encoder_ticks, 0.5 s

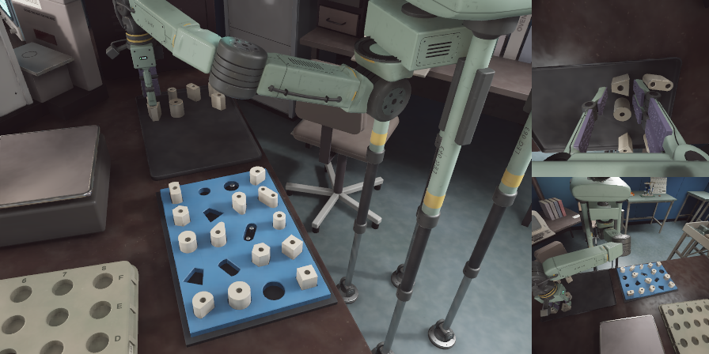R joints -12 110 88 80 70 96 -65, 719 -286 77, -1 0 -100, -8 -100 0, 41. Torso joints 603. Base. Camera 753 801 659, -23 -73 -64, -95 31 0
1909,3302,3047,2960,2844,3135,1309,41,603,0,0,2048

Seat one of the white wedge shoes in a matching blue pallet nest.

1907,3298,3050,2967,2849,3125,1306,41,603,0,0,2048
